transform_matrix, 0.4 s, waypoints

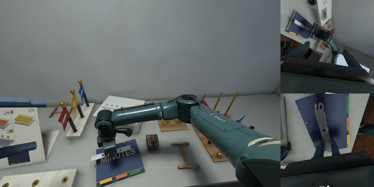R 434 -19 83, 2 2 -100, -100 6 -1, 21. L 383 136 381, 32 -80 -50, 19 -47 86, 110. Base. Head -22 34. Camera 112 -33 605, 77 -31 -56, -37 -93 0
right matrix: -0.059 -0.998 0.015 0.434 -0.998 0.059 0.017 -0.019 -0.018 -0.014 -1.000 0.083; gripper: 0.021
left matrix: 0.927 0.194 0.320 0.383 0.374 -0.466 -0.802 0.136 -0.006 0.863 -0.505 0.381; gripper: 0.110
base: 0.000 0.000 0.000
head: -0.378 0.593

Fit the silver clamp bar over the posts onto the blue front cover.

right matrix: -0.082 -0.997 0.002 0.432 -0.997 0.082 0.010 -0.008 -0.010 -0.002 -1.000 0.076; gripper: 0.000
left matrix: 0.927 0.193 0.320 0.383 0.374 -0.465 -0.802 0.136 -0.006 0.864 -0.504 0.382
